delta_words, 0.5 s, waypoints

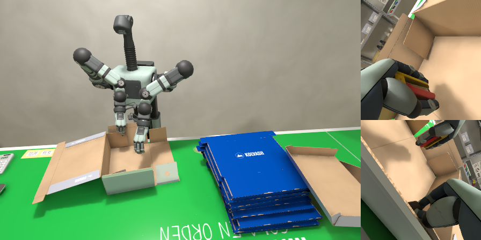R -327 667 942, -15 99 -4, 25 0 -97, 0, tips 13 36 104, 14 44 105, 5 38 53, -8 36 46. L -209 667 809, -1 100 0, 15 0 99, 28, tips 13 -18 105, 18 -58 106, 4 -59 105, -11 -53 102. Base. Camera 766, -1 53 85, 100 1 0

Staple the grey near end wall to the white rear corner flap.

R down 1 tipaway 0 open 1t503525486i505475485m500500500r500499501 L left 6 up 84 near 27 tipaway 0 close 15t500489497i500505499m500503499r500500500 B500500500
